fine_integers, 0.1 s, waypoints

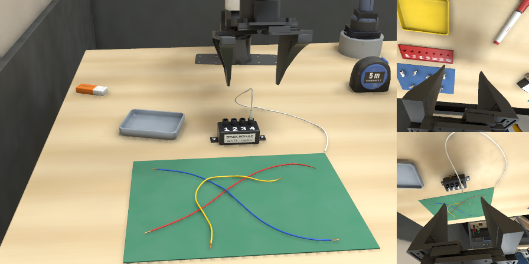R 428 -287 107, 28 3 -96, -13 99 -1, 75. L 399 296 118, -3 -2 -100, -3 100 -2, 75. Camera 1091 -337 386, -87 -5 -49, -5 100 -1
42757,-28745,10743,-1863,28546,117,7500,39890,29638,11796,445,-31157,279,7500

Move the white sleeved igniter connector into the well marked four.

42618,-28749,13402,-1796,28568,166,7500,39889,29624,11793,439,-31156,279,7500
